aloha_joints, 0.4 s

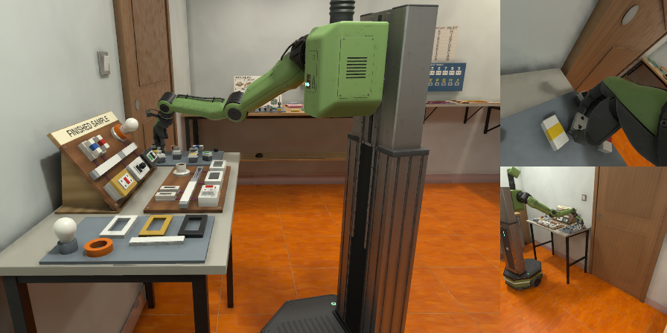R joints 41 39 50 -73 51, 567 -605 847, 0 0 -100, 30 -95 0, 29, tips 15 24 125, 24 68 126, 7 69 126, -10 40 66. Torso joints 669. Base. Camera 509 959 1200, -20 -94 -28, -98 21 -1
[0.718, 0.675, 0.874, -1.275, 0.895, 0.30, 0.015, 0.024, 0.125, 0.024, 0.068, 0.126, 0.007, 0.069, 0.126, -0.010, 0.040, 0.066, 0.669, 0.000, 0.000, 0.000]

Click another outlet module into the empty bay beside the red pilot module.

[0.720, 0.676, 0.876, -1.279, 0.894, 0.11, 0.020, 0.065, 0.106, 0.021, 0.047, 0.118, 0.005, 0.050, 0.117, -0.010, 0.040, 0.061, 0.669, 0.000, 0.000, 0.000]
